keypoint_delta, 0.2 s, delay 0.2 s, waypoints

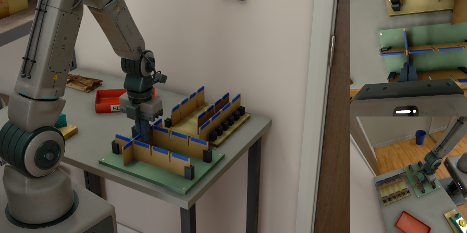R -117 824 1359, 0 100 0, 83 0 -55, 2. Base. Camera 869, -2 49 87, 100 4 0

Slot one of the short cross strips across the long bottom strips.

R500502499491500508511500494 B500500500
